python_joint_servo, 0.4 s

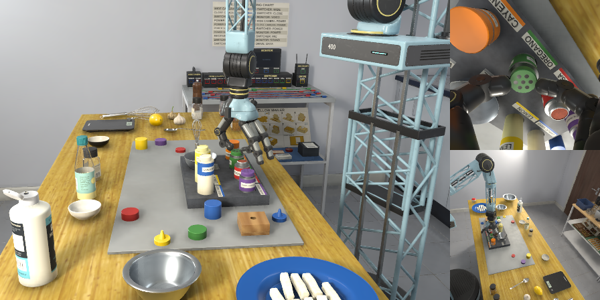R joints 10 52 -1 129 -47 -1 -78, 509 -81 997, 0 0 -100, -42 91 0, 30, tips 0 -30 158, 30 104 172, 0 24 160, -30 104 171. Torso joints 822. Base. Camera 1219 1116 1455, -46 -83 -31, -88 48 2
arm.servo_j([0.167, 0.908, -0.014, 2.247, -0.817, -0.018, -1.358])
arm.gripper.move(0.030)
arm.move_thumb(0.000, -0.030, 0.158)
arm.move_index(0.030, 0.104, 0.172)
arm.move_middle(0.000, 0.024, 0.160)
arm.move_ring(-0.030, 0.104, 0.171)
torso.move(0.822)
base.move(0.000, 0.000, 0.000)

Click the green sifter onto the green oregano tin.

arm.servo_j([0.182, 0.892, 0.000, 2.254, -0.821, -0.005, -1.360])
arm.gripper.move(0.036)
arm.move_thumb(0.000, -0.035, 0.158)
arm.move_index(0.030, 0.104, 0.171)
arm.move_middle(0.000, 0.028, 0.160)
arm.move_ring(-0.030, 0.105, 0.171)
